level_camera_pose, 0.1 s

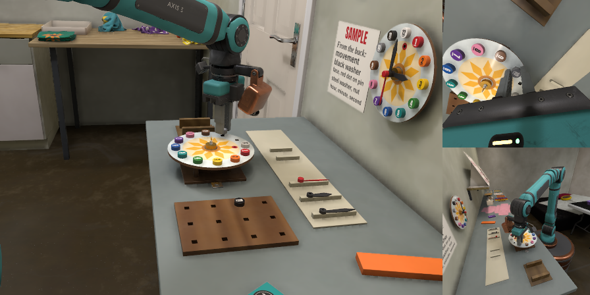R 21 341 891, 2 100 -1, 56 0 83, 19. Base. Camera 414, 2 41 91, 100 -5 0
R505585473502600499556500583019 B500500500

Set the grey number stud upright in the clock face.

R505586473501600501556499583011
